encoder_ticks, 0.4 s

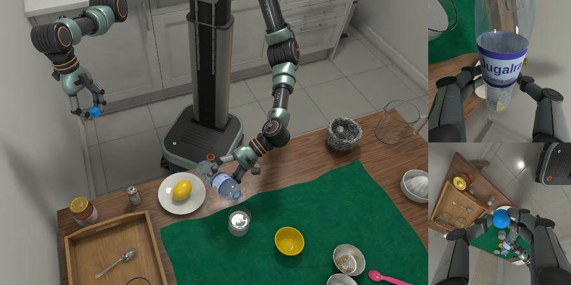R joints 64 -17 48 4 -105 -165, 671 -16 1091, 6 23 -97, -100 -1 -7, 20, tips 0 -18 145, 12 20 146, -12 19 146. L joints 12 33 68 -90 52 -92, 619 366 899, 69 -53 -49, 19 -52 83, 49, tips 0 34 145, 12 -32 146, -12 -33 146. Torso joints 789. Camera 1119 576 1800, -55 -25 -79, -42 91 1
2773,1849,2590,2097,851,176,20,0,-18,145,12,20,146,-12,19,146,2184,2419,2820,1020,2638,1004,49,0,34,145,12,-32,146,-12,-33,146,789

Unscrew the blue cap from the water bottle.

2772,1849,2592,2097,850,176,6,0,10,131,12,-5,135,-12,-5,135,2251,2394,2662,1093,2721,974,34,0,11,139,12,-13,142,-12,-15,142,789
